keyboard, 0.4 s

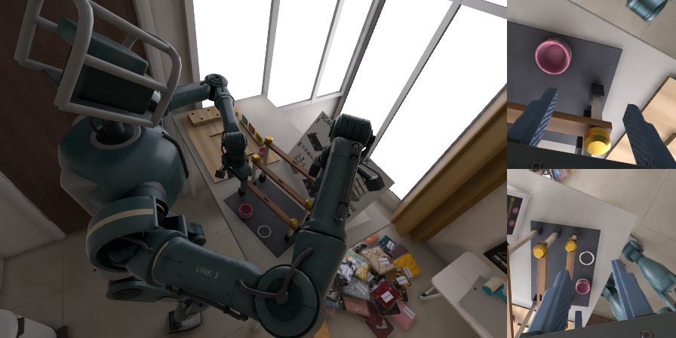R 199 490 354, 1 100 0, -46 0 -89, 41. L -6 733 590, 5 100 5, -67 0 74, 68. Base. Camera 869, 6 74 67, 100 -8 0

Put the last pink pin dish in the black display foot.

L> a36 r19 w79
